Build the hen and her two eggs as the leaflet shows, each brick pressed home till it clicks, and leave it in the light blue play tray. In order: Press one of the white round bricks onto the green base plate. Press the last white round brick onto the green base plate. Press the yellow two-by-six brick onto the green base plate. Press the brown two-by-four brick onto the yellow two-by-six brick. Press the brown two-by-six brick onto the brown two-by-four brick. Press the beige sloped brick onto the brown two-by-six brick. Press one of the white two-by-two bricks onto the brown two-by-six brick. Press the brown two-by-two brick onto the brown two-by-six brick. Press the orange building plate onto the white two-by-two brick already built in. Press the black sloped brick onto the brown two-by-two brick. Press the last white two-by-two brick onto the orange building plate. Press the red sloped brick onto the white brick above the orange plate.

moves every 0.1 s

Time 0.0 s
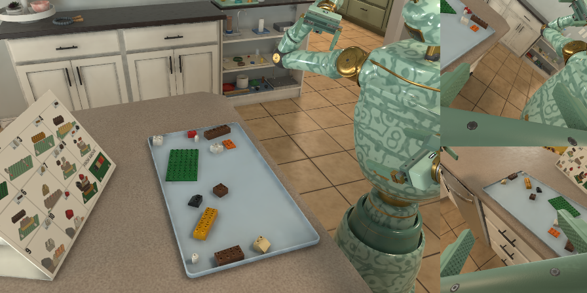C535 R578592534461542418408475531110e568630601 L600614419459525588579461548110e674651376

hold
B501500500
B505502498
R500500500 L500500500 B510503496
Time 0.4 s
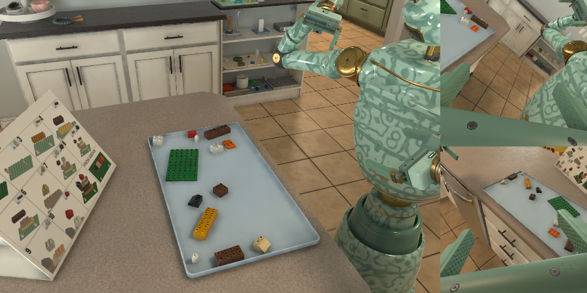C535 R578592533461542418408475531110e567630600 L599614418460525588579461547110e673651375

B514505495
B518506494
B522507493
B525508491
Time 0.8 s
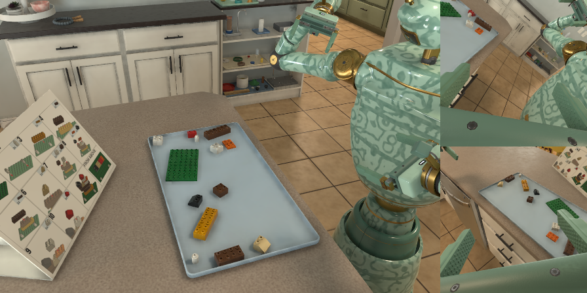C535 R573592528459542419409475533110e564630596 L592614413461525589580461546110e666651369

B528509490
B530510490
B530510490
B529510490
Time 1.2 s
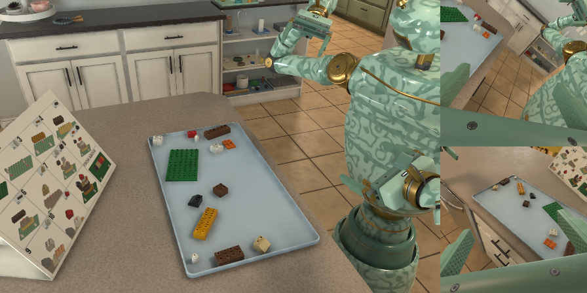C535 R565592520457542420410475535110e559630589 L581614405464525590581461543110e654651359

B529509490
B527509491
B524508492
B521507492
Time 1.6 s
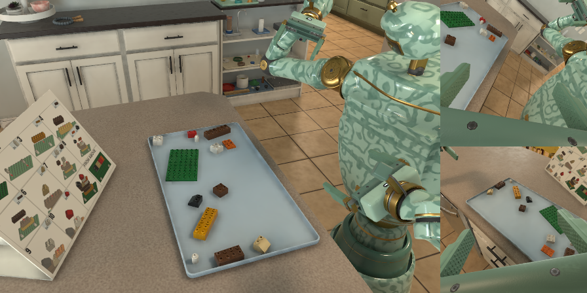C535 R559592514455542421411475538110e554630583 L571614398466525591582461541110e643651350

B518505494
B514504496
B508503497
hold
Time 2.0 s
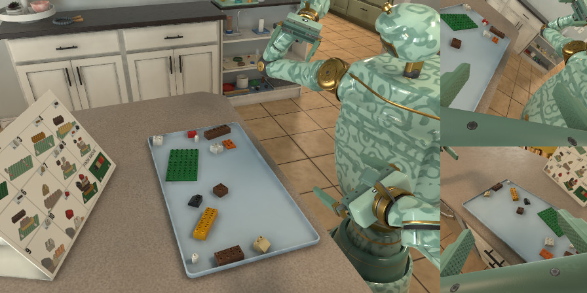C535 R555592511454542422411475539110e551630579 L566614395468525591583461540110e637651346

hold
hold
hold
hold
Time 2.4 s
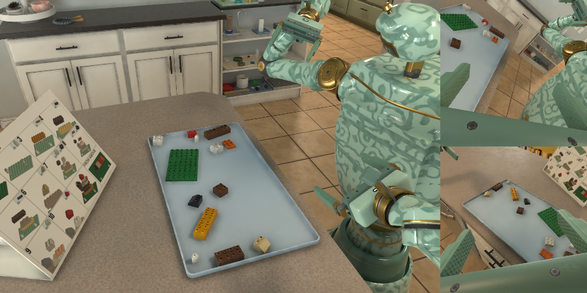C535 R556592511454542422411475539110e551630579 L566614395468525591583461540110e637651345

R501499500
hold
hold
hold
R492506500501499499460
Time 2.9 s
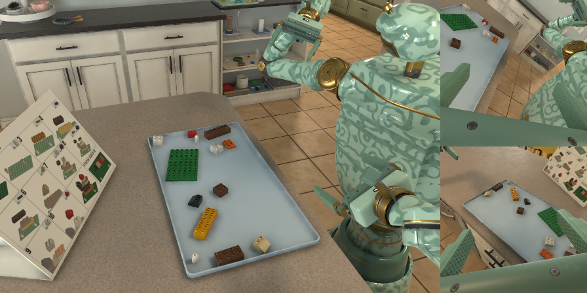C535 R556592511454542422411475539110e551630579 L566614395468525591583461540110e637651345

R483514500503499499460
R473524500505498498460
R466531500507498497460
R463536501508497495466
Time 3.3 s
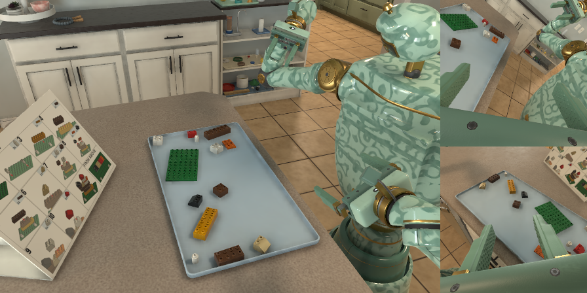C535 R545601511457548423410475535037e552641576 L566614395468525591583461540110e637651345

R462538501509497495500
R461539501509498495500
R461539501509498495500
R461539501509498494500
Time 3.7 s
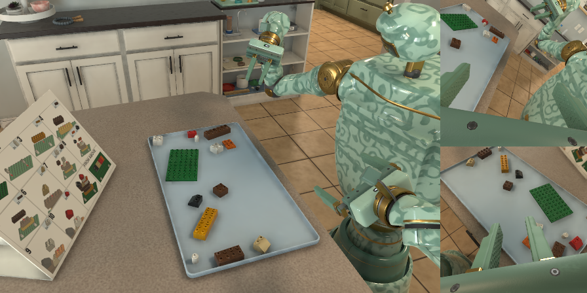C535 R528617511465561428406479528032e560651576 L567614395468525591583461540110e637651345

R461539501509498494500
R461539501509498493500
R461538500509499493500e496491503
R461539500509499493500
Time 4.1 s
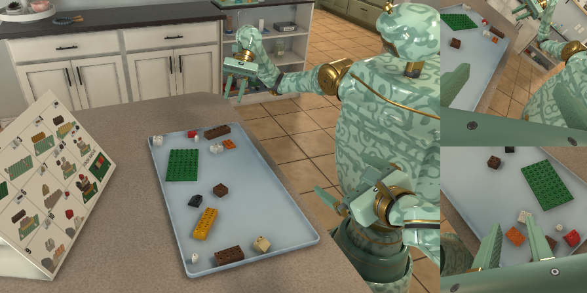C535 R511634511475573436403486522032e561648578 L567614395467525591583461540110e637651345

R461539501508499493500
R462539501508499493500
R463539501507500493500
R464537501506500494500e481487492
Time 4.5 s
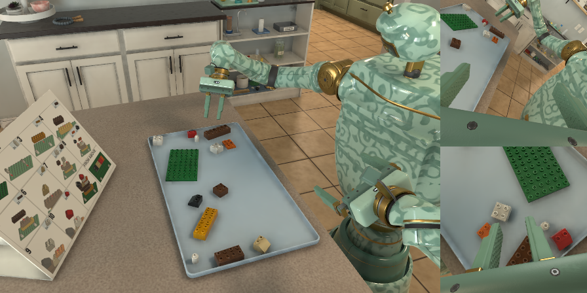C535 R495651511485582444402495519032e555641578 L566614395467525591583461540110e637651345

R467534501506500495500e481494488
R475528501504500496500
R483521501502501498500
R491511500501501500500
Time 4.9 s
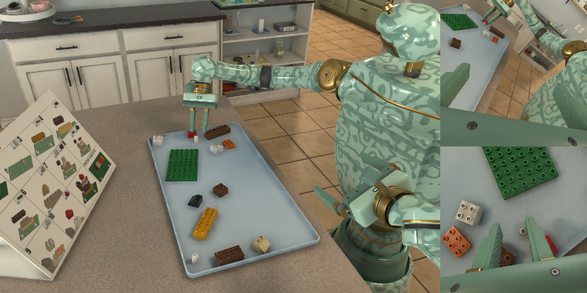C535 R484664511491586449402501518032e549640574 L566614395468525591583461540110e637651346

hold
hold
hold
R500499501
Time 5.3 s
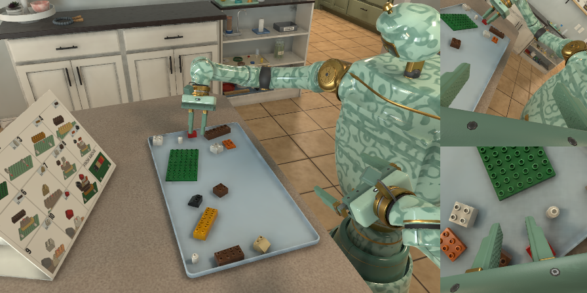C535 R483664511490586449402500519032e548640573 L566614395468525591583461540110e637651346

hold
R497497500
R490493498499500500500
R481493496497500501500
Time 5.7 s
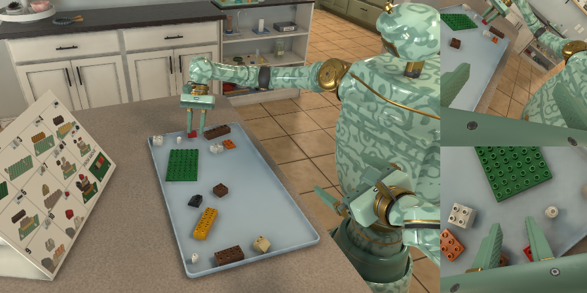C535 R481663511490585449402500519032e547640572 L567614395468525591583461540110e637651346

R474496495496500501500
R474500495496500501500
R480505496497500501500
R489506498498500501500
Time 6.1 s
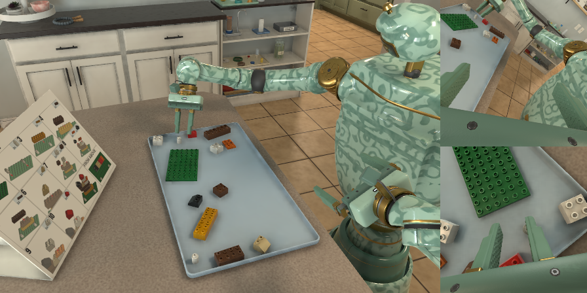C535 R471663509490582444402500518032e541640565 L566614395468525591583461540110e637651346

R496503500
R499500500
hold
hold
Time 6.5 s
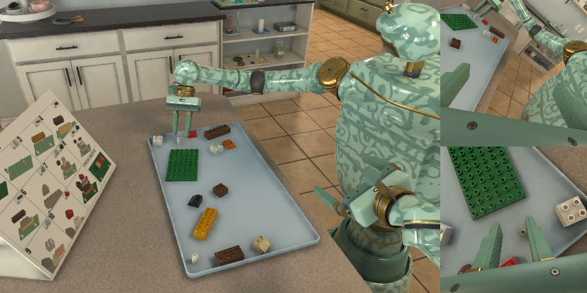C535 R470664509490582444402500519032e540641564 L566614395468525591583461540110e637651346

R496503502
R493507503
R495510502
R498512501
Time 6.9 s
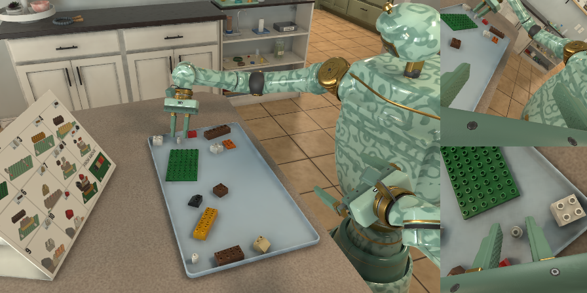C535 R468667510489582444402500519032e540642563 L566614395468525591583461540110e637651346

R500509501
R501505500
hold
hold
hold
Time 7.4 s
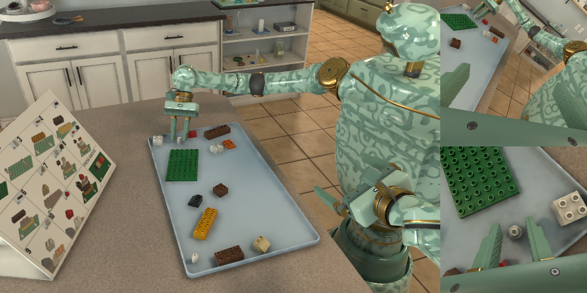C535 R468670510489582444402500519032e540643563 L566614395468525591583461540110e637651346

R500500500500500500469
hold
hold
hold
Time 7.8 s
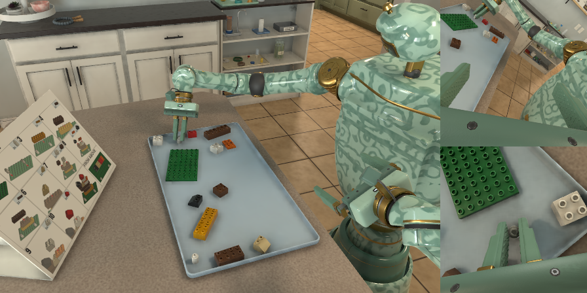C535 R468670510489582444402500519015e540643563 L566614395468525591583461540110e637651346

R500493500
R500482499
R497474490500501500500
R492473475500502500500
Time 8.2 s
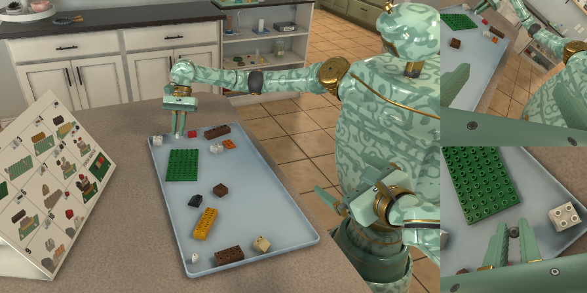C535 R467662507489582444402500520015e538640562 L567614395468525591583461540110e637651346

R488483464500503500500e482500472
R486496460500503501500e484506469
R489507467500503501500
R494515481
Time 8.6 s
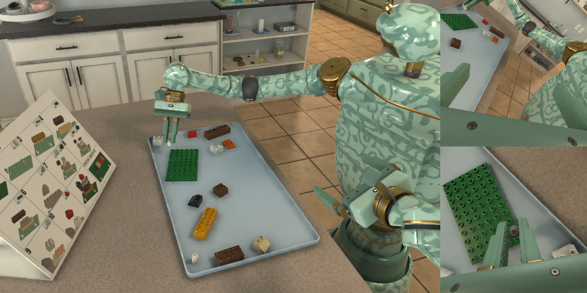C535 R462662492487582445403500523015e532641550 L566614395468525591583461540110e637651346

R498514492
R500507498
hold
hold
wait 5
